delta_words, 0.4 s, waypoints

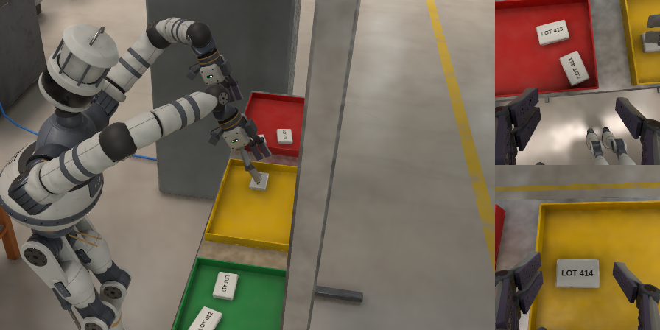R 66 909 1250, 52 86 -5, -16 4 -99, 90. L -20 852 1464, 39 91 -10, -24 0 -97, 95. Camera 1972, 2 59 81, 100 -4 0

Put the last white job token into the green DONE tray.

R left 2 down 35 away 1 L right 0
